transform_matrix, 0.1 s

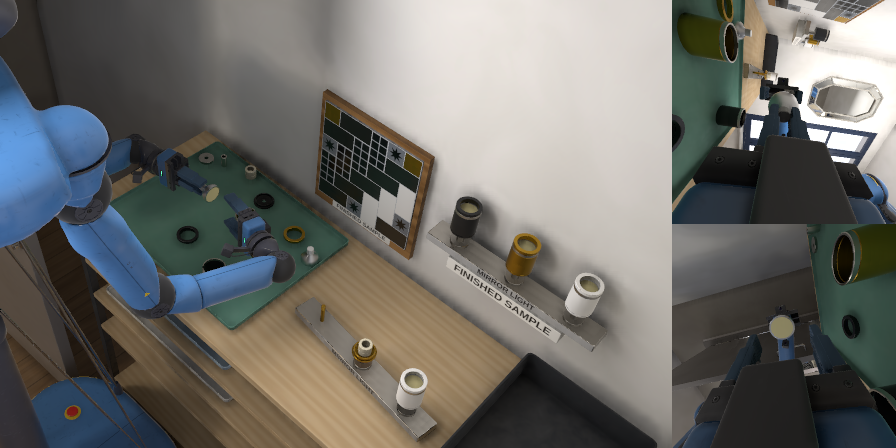R 519 -100 161, 21 98 -5, -7 -4 -100, 70. L 519 14 165, 15 -99 0, 0 0 100, 17. Base. Camera -368 -1125 1573, 54 42 -73, 68 -73 8
right matrix: 0.976 -0.067 0.210 0.519 -0.212 -0.038 0.976 -0.100 -0.057 -0.997 -0.051 0.161; gripper: 0.070
left matrix: 0.989 -0.004 0.147 0.519 0.147 0.001 -0.989 0.014 0.003 1.000 0.001 0.165; gripper: 0.017
base: 0.000 0.000 0.000

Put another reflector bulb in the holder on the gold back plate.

right matrix: 0.987 -0.012 0.160 0.519 -0.160 -0.009 0.987 -0.082 -0.011 -1.000 -0.011 0.163
left matrix: 0.989 -0.004 0.147 0.519 0.147 0.001 -0.989 0.014 0.004 1.000 0.002 0.165; gripper: 0.012
